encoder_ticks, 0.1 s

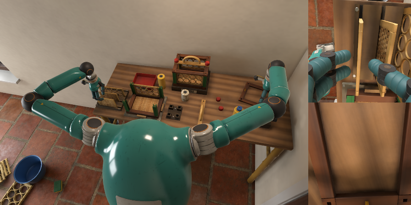R joints 79 86 -67 57 101 -80 14, 511 -604 38, -1 0 -100, 91 -41 0, 126, tips 0 -101 126, 12 102 129, -12 102 129. L joints 92 102 -66 121 -78 84 35, 408 358 130, 0 0 -100, 99 -14 0, 22, tips 0 20 145, 12 -19 146, -12 -19 146. Torso joints 414. Base. Camera -303 -187 1106, 56 18 -81, 13 -98 -13
2942,3031,1284,2701,3195,1141,2204,126,0,-101,126,12,102,129,-12,102,129,3092,3205,1295,3425,1162,3000,2442,22,0,20,145,12,-19,146,-12,-19,146,414,0,0,2048

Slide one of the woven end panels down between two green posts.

2942,3030,1284,2701,3195,1141,2204,126,0,-101,126,12,101,128,-12,101,128,3085,3203,1292,3427,1154,2990,2444,15,0,15,145,12,-14,146,-12,-14,146,414,0,0,2048
